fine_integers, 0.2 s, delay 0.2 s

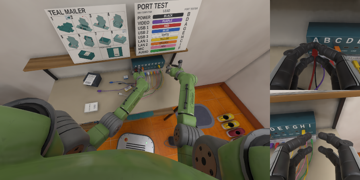R 678 -209 194, 86 19 -47, 21 -98 0, 13, tips 18 -14 146, 18 15 146, -18 15 146, -18 -14 146. L 670 71 136, 89 29 -34, 31 -95 -1, 0, tips 18 3 146, 18 -6 147, -18 -9 148, -18 9 148. Base. Camera 101 8 731, 52 7 -85, 13 -99 0
67772,-20920,19369,-25852,-2780,-15518,1283,1843,-1413,14647,1842,1470,14621,-1842,1457,14625,-1842,-1411,14642,66978,7058,13559,-24058,-3749,-16796,0,1842,290,14602,1842,-599,14744,-1842,-883,14837,-1842,877,14826,0,0,0

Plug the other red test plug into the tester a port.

67751,-20932,19388,-25851,-2783,-15522,1250,1844,-1343,14661,1842,1482,14618,-1842,1441,14610,-1842,-1449,14717,67432,6735,13542,-24069,-3741,-16801,0,1842,-2632,12522,1842,3759,11276,-1842,3662,11375,-1842,-3702,11293,-6,-2,-1
